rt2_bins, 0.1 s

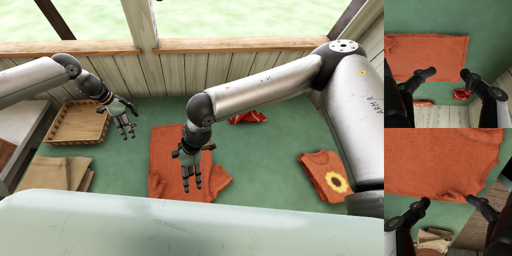R 319 54 197, -3 19 -98, -91 -40 -5, 60, tips 0 -40 145, 23 101 130, 0 38 146, -23 99 133. L 514 311 191, 5 -38 -92, 99 11 1, 40, tips 0 30 145, 23 -100 132, 0 -28 147, -23 -102 130. Base. Head 5 57. Camera 125 8 761, 54 4 -84, 8 -100 0

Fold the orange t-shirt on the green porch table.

0 125 137 127 130 129 133 134 128 128 128 128 128 128 128 128 128 128 128 129 135 126 127 125 128 130 175 128 128 128 128 129 129 128 128 128 128 128 128 128 128 128 128 128
